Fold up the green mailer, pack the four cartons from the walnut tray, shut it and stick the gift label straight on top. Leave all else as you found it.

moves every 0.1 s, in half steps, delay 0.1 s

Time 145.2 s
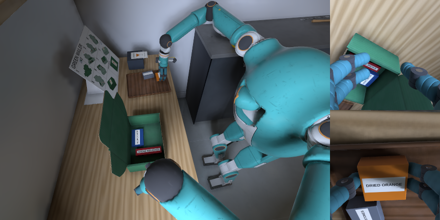C553 R489674450486599497522500402054t500463646i512534646m488534647e559592485 L486635280483596523422501437040t500529646i512472647m488472647e558602230

Ri500493499m500493499
Rt500511498i500492499m500492499
Ri500491499m500491499
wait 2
R500484500
R501464498
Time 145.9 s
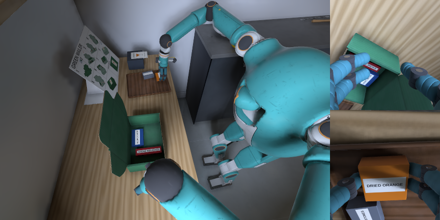C553 R489673450486599497522500402053t500464645i512534647m488534647e559591485 L486635280483596523422501437040t500529646i512472647m488472647e558602230

R498442493
R497428486
R488424459500502500500
R482434429
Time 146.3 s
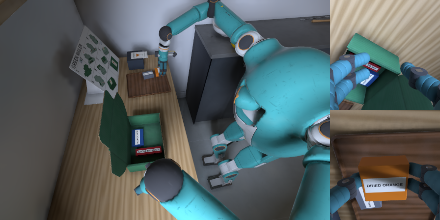C553 R487658445486599497521500402053t500464645i512534647m488534647e559587484 L486635280482596523422501437040t500529646i512472647m488472647e558602230

R472456409500504500500
R465476399e423546461
R460488389500504500500e413548446
R459492382e408546432
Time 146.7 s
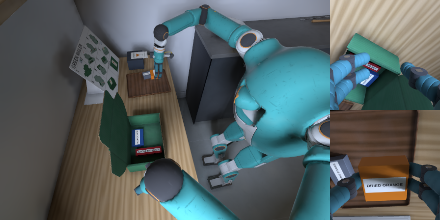C553 R480651424486599497519500402053t500464645i512534647m488534647e544596476 L486635280482596523422501437040t500529646i512472647m488472647e558601230

R459494374500504500500e407542416 L500502500
R463494371e413532408
R468494369500502500500e422522400
R479500373498504499500e434518401
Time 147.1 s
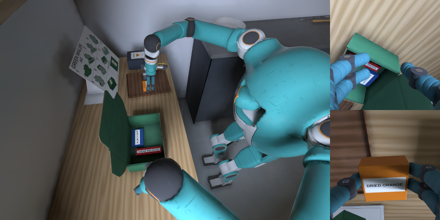C553 R473651396487599498517500401053t500464645i512534647m488534647e525604457 L486635280483596523422501437040t500529646i512472647m488472647e558602230

R494496374
R509500378500502500500
R522500374
R530500373
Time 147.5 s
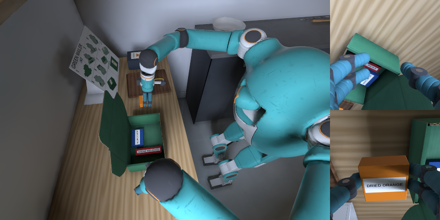C553 R474650369487599498515500401053t500464645i512534647m488534647e515606435 L486635280483596523422501437040t500529646i512472647m488472647e558601230

R532500380499502502500
R530502390
R523520410
R512542432498500499500
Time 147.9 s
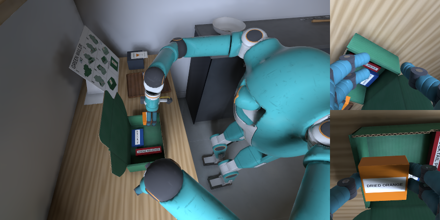C553 R480652345486599499514501401053t500464645i512534647m488534647e511608416 L486635280483596523422501437040t500529646i512472647m488472647e558601230

R506566462
R501582485e507536492
R500582500e507534503
R499564502
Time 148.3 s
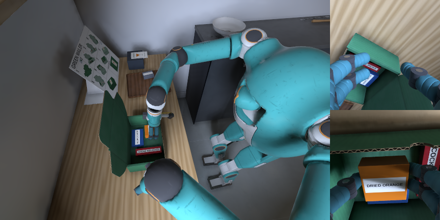C553 R480667340486599498514500401053t500464645i512534647m488534647e512615412 L486635280482596523422501437040t500529646i512472647m488472647e558601230

R502546501
R500526500
R500510500
R500502500
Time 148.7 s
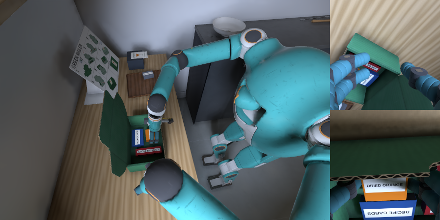C553 R481674340486599498514500401053t500464645i512534647m488534647e513618412 L486635280483596523422501437040t500529646i512472647m488472647e558601230

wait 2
Rt500505499i500496499m500496499
Rt500499500i500499500m500499500
Rt500499500i500502500m500502500
Rt500498500i500503500m500503500
Rt500497500i500504500m500504500
Rt500497500i500504500m500504500
hold
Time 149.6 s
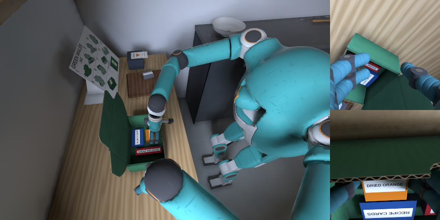C553 R481674340486599498514500401062t500460645i512539647m488539647e513618412 L486635280483596523422501437040t500529646i512472647m488472647e558601230

hold
R500486500
R500464500
R500432504t500492500i500508500m500508500
R504402512t500489500i500511500m500511500
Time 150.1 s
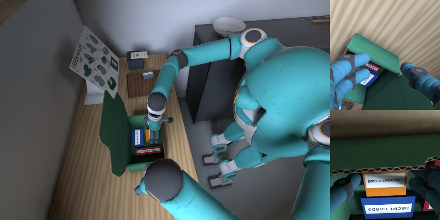C553 R481667340486599498514500401066t500458646i512541647m488541647e512615413 L486635280483596523422501437040t500529646i512472647m488472647e558601230

R504404525500506500500t500490500i500510500m500510500
R503440537501516498500
R499474549501528498500
R496492556501538498500
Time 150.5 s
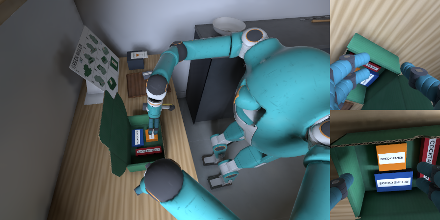C553 R481653346486599499506499400084t500449646i512550647m488550647e511608419 L486635280482596523422501437040t500529646i512472647m488472647e558601230

R493498564500542500500
R492500574502542501500
R491502582502542501500e511494562
R491502588501542498500e514474571
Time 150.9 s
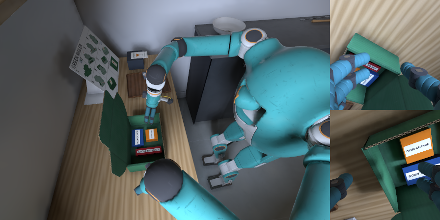C553 R480652361486599503475500403085t500448646i512550647m488550647e513608430 L486635280482596523422501437040t500529646i512472647m488472647e558602230

R487502598501542498500e521474576
R484500605500542500500e529484577
R486504617500542500500
R484504624500544500500
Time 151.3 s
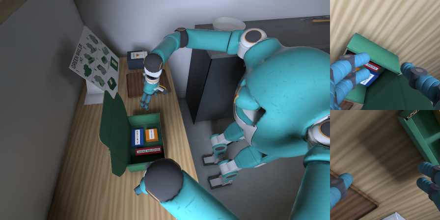C553 R477652383488599507446500416085t500448646i512550647m488550647e519605447 L486635280482596523422501437040t500529646i512472647m488472647e558601230

R481502632500542500500
R479502642501542498500
R479504652501542498500
R477504660500542500500
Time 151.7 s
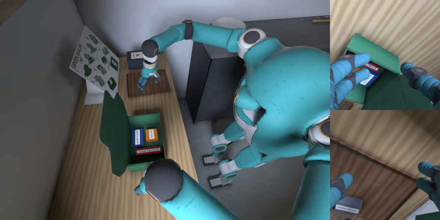C553 R473653412492599510423500437085t500448646i512550647m488550647e530602463 L486635280482596523422501437040t500529646i512472647m488472647e558601230

R476504668500542500500e553474558
R475506676502542501500e545474545
R480504640502532501500
R489498570502516501500
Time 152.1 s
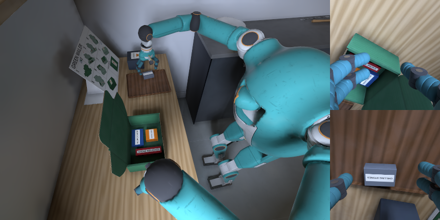C553 R468654449495599513407500464085t500448646i512550647m488550647e540597473 L486635280482596523422501437040t500529646i512472647m488472647e558601230

hold
R500500496502500501500
hold
hold
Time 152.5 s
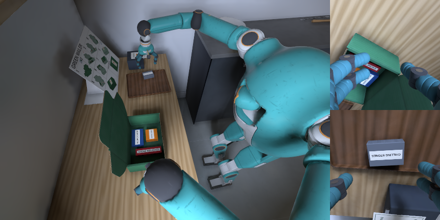C553 R467654453496599513405500467085t500448646i512550647m488550647e540598473 L486635280483596523422501437040t500529646i512472647m488472647e558601230

R499542497
R498578495500498500500
R500584496
R499562497
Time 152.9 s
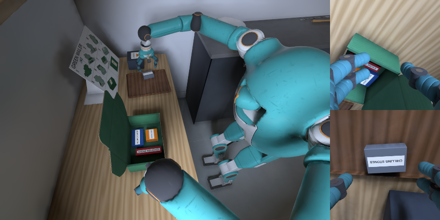C553 R467665453496599513406501467085t500448646i512550647m488550647e539603473 L486635280483596523422501437040t500529646i512472647m488472647e558601230

R501548498
R501534498
R500518500
hold
